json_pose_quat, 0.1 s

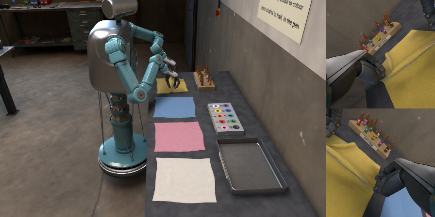R 402 -114 47, 0 0 -100, 100 0 0, 21, tips 13 28 124, 24 61 128, 4 66 126. L 402 87 47, -1 0 -100, -100 -1 1, 0, tips 15 -45 121, 21 -60 125, 3 -58 125. Base. Camera 322 -1702 846, 1 85 -52, 100 -2 -3
{"right": {"position": [0.402, -0.114, 0.047], "rotation": [0.000, 0.707, 0.707, -0.001], "gripper": 0.021, "thumb": [0.013, 0.028, 0.124], "index": [0.024, 0.061, 0.128], "middle": [0.004, 0.066, 0.126]}, "left": {"position": [0.402, 0.087, 0.047], "rotation": [0.001, 0.711, -0.703, -0.004], "gripper": 0.000, "thumb": [0.015, -0.045, 0.121], "index": [0.021, -0.060, 0.125], "middle": [0.003, -0.058, 0.125]}, "base": [0.000, 0.000, 0.000]}

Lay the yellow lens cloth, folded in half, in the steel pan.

{"right": {"position": [0.401, -0.110, 0.046], "gripper": 0.052, "thumb": [0.014, 0.011, 0.124], "index": [0.023, 0.080, 0.126], "middle": [0.004, 0.079, 0.125]}, "left": {"position": [0.402, 0.086, 0.047], "gripper": 0.054, "thumb": [0.014, -0.012, 0.125], "index": [0.022, -0.081, 0.126], "middle": [0.003, -0.081, 0.126]}}
